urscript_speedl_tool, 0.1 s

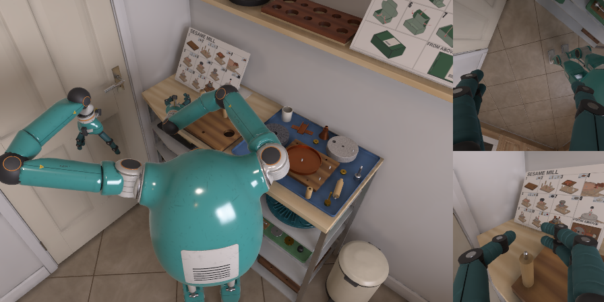R -222 1037 1329, 5 12 99, 100 0 -5, 37, tips 0 -28 145, 12 26 146, -12 26 147. L -483 958 924, 1 100 0, 97 -1 -23, 126, tips 0 75 145, 12 -74 147, -12 -74 147. Base. Camera 1198, 0 73 69, 100 0 0

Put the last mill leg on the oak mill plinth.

speedl(in_tool([0.004, 0.129, -0.034, -0.26, -0.80, 0.05]), a=5) # right
rq_move(180) # right
set_thumb([0.000, 0.000, 0.000]) # right
set_index([0.000, 0.000, 0.000]) # right
set_middle([0.000, 0.000, 0.000]) # right
speedl(in_tool([0.000, 0.000, 0.000, 0.00, 0.00, 0.00]), a=5) # left
rq_move(0) # left
set_thumb([0.000, 0.000, 0.000]) # left
set_index([0.000, 0.000, 0.000]) # left
set_middle([0.000, 0.000, 0.000]) # left
set_base([0.000, 0.000, 0.00])
